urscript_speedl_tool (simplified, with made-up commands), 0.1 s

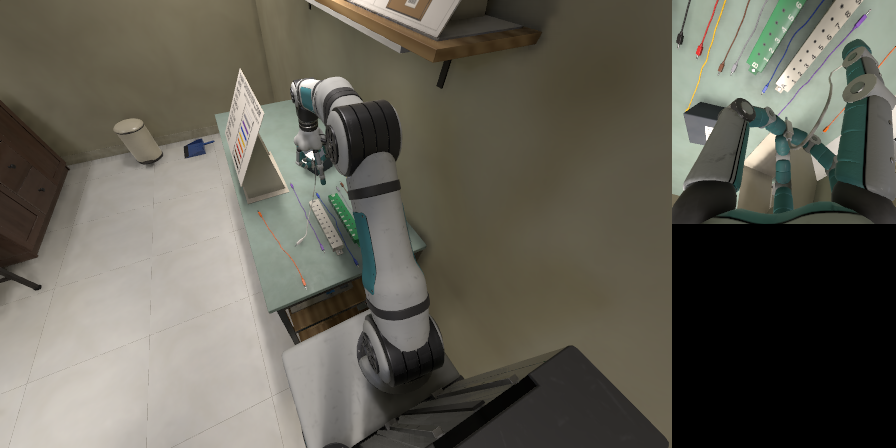R -85 555 718, 0 100 2, -99 0 -12, 3, tips 0 -11 132, 95 -31 143, 7 10 133, -5 4 130, -89 -29 145. Base. Head -25 51. Camera 780, 0 78 63, 100 0 0

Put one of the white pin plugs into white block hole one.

speedl(in_tool([0.011, -0.004, 0.246, 0.02, 0.08, -0.57]), a=5)
rq_move(255)
set_thumb([0.000, 0.003, 0.010])
set_index([-0.021, 0.008, 0.009])
set_middle([0.000, 0.000, 0.000])
set_ring([0.000, 0.000, 0.000])
set_little([0.000, 0.000, 0.000])
set_base([0.000, 0.000, 0.00])
set_head([0.00, 0.00])
